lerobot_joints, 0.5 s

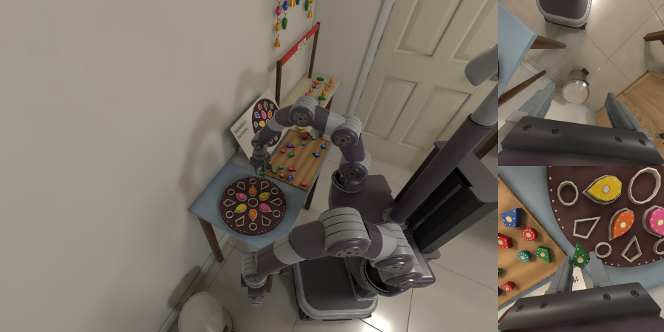R joints 26 26 36 85 -2 33 30, 421 -371 73, -1 -1 -100, 82 57 -1, 33. L joints 1 31 10 101 0 38 -1, 467 195 134, 0 0 -100, 0 100 0, 94. Torso joints 654. Base. Camera 455 405 1030, 2 -65 -76, -100 2 -5
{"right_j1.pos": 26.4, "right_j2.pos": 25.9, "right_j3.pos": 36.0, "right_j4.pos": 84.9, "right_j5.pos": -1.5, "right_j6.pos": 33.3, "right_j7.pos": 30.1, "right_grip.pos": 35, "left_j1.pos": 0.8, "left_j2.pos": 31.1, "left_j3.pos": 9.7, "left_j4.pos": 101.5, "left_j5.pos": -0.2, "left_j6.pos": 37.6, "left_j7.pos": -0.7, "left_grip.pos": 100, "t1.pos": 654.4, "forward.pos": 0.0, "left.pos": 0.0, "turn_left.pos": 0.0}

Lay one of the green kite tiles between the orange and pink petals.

{"right_j1.pos": 17.4, "right_j2.pos": 42.3, "right_j3.pos": 27.6, "right_j4.pos": 66.7, "right_j5.pos": -0.6, "right_j6.pos": 42.6, "right_j7.pos": 44.2, "right_grip.pos": 0, "left_j1.pos": 0.9, "left_j2.pos": 31.0, "left_j3.pos": 9.8, "left_j4.pos": 101.6, "left_j5.pos": -0.1, "left_j6.pos": 37.6, "left_j7.pos": -0.8, "left_grip.pos": 100, "t1.pos": 654.4, "forward.pos": 0.1, "left.pos": 0.1, "turn_left.pos": 0.0}
